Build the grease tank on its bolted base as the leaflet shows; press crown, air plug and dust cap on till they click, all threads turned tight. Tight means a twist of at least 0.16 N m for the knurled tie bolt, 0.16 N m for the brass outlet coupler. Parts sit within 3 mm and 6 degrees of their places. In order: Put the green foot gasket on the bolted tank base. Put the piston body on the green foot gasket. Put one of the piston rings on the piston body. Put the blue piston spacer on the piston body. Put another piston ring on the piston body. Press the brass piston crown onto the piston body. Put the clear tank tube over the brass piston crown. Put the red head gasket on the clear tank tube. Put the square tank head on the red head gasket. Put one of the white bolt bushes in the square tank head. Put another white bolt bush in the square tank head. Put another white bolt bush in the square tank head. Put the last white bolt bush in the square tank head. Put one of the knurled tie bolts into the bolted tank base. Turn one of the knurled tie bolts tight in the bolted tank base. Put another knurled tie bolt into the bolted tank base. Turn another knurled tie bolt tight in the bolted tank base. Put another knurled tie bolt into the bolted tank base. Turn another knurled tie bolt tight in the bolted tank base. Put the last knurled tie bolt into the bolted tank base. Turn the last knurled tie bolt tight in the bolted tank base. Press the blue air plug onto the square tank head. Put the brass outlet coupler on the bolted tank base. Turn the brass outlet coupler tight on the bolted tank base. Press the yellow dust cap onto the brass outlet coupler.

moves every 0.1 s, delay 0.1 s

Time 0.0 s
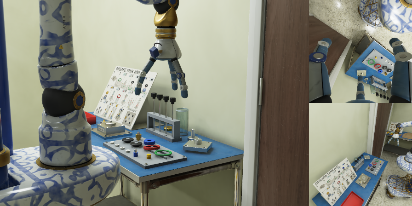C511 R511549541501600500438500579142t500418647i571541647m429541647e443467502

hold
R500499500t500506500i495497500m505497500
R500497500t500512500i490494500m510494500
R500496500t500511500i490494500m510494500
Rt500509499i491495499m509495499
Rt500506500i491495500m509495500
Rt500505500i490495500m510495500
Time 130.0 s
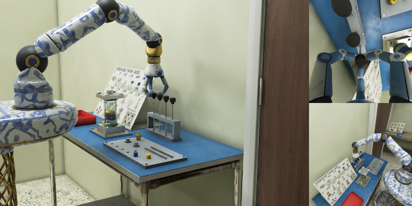C511 R502581704501600499402501521031t500477633i520512633m479512633e457488644

Rt500503500i495497500m505497500
Rt500503500i495497500m505497500
Rt500501498i495498497m504497497
Rt500508493i486492489m513492489
Rt500515488i479488480m521488481
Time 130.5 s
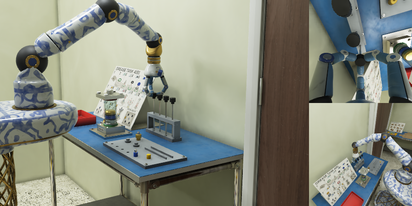C511 R502581704501600499402501521021t500481633i516509634m484509634e457488644

Rt500517488i477487479m523488480
R500498500
R500490500
R500479500500499500500
R500469500500496500500
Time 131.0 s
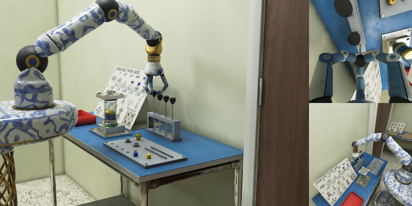C511 R502578704501600499402501521019t500482631i515508632m485508632e456488644

R500462499500494500500
R500459499500492500500
R498458499500491500500
R488459497499491501500
R476461494499491501500
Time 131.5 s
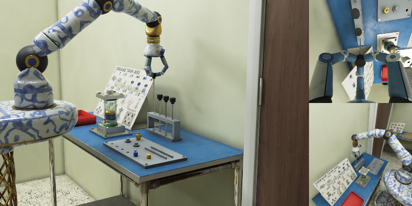C511 R501557704502600500400502507019t500482631i515508632m485508632e452481641

R467464491500491500500
R462467490500490500500
R460469490499490501500
R460470489499490501500
R460471489500490501500
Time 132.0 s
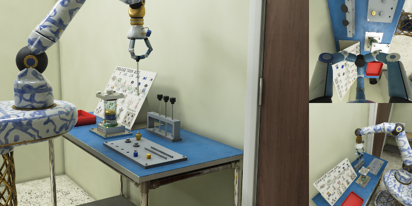C511 R482538699502600499401502489019t500482631i515508632m485508632e438466633

R463473490500491501500
R471479492499493501500
R480485495499495501500
R490493497
R497498499
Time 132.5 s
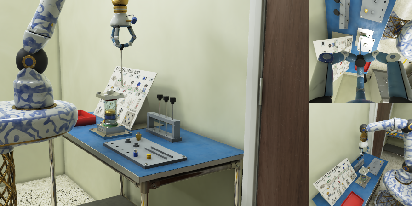C511 R466526695502600499403502475019t500482631i515508632m485508632e422456627

hold
R500500500500500501500
hold
R500501499
R500508499
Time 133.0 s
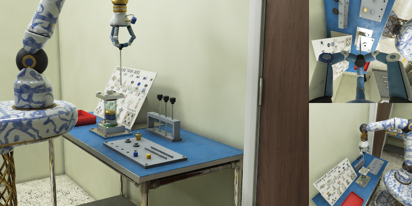C511 R465526694501600499403501475019t500482631i515508632m485508632e422456627

R499515499
R500516500
R500514500
R500511500
R500508500
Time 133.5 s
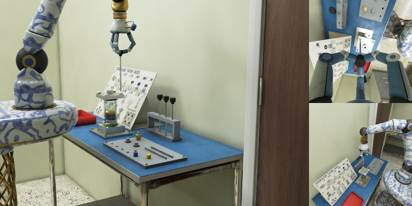C511 R465534694501600499403500475019t500482631i515508632m485508632e423457627

R500505500
hold
hold
hold
R500507500
R499516499
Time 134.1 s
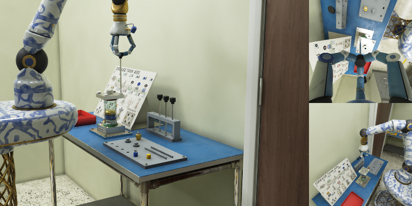C511 R465535694501600499403501475019t500482631i515508632m485508632e423457627

R499526500
R499533500e513506501
R500536500
R500534499
R499528500
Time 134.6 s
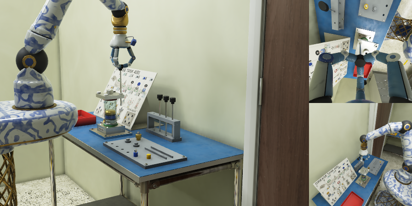C511 R465551694501600499403500475019t500482631i515508632m485508632e429459628

R500519500
R500509500
hold
hold
hold
